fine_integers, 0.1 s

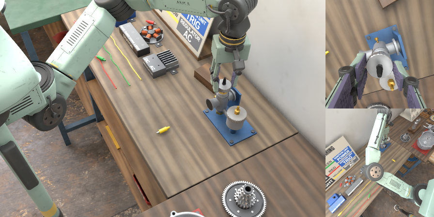R 652 -285 1007, 0 0 -100, 85 -53 0, 41. Base. Camera 93 -710 1710, 40 50 -77, 77 -64 -2
65229,-28525,100660,-27422,-15237,33,4119,0,0,0

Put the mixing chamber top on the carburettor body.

65449,-28566,100360,-27220,-15595,34,3173,11,-4,0
